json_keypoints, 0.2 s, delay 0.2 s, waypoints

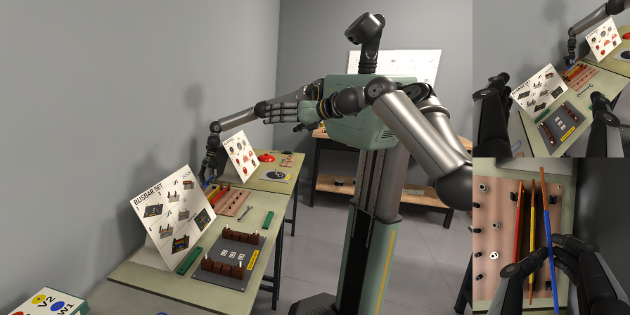R 549 -557 941, 25 18 -95, 83 -54 11, 2, tips 0 -12 144, 23 8 146, 0 8 146, -23 8 147. L 434 45 1381, 37 -85 -37, -89 -20 -42, 126, tips 0 76 145, 23 -74 147, 0 -74 147, -23 -74 147. Base. Camera 906 837 1548, -34 -89 -31, -93 36 1
{"right": {"points": [519.5, -578.2, 1055.2, 539.7, -550.8, 939.6, 558.3, -562.8, 942.1], "thumb": [0.0, -11.9, 144.2], "index": [23.0, 8.1, 146.1], "middle": [0.0, 8.1, 146.2], "ring": [-23.0, 8.0, 146.5]}, "left": {"points": [389.3, 147.2, 1425.9, 369.4, 30.4, 1350.5, 498.7, 60.3, 1411.6], "thumb": [0.0, 75.7, 144.9], "index": [23.0, -74.1, 146.5], "middle": [0.0, -74.1, 146.5], "ring": [-23.0, -74.1, 146.5]}, "base": [0.0, 0.0, 0.000]}

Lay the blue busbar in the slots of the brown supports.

{"right": {"points": [477.6, -547.2, 1091.5, 499.0, -520.7, 976.0, 515.6, -531.6, 978.2], "thumb": [0.0, 7.7, 134.5], "index": [23.0, -2.5, 141.4], "middle": [0.0, -2.2, 141.7], "ring": [-23.0, -2.1, 141.8]}, "left": {"points": [389.0, 147.9, 1425.7, 369.2, 30.9, 1350.4, 498.4, 61.0, 1411.6]}, "base": [0.1, 0.4, 0.000]}
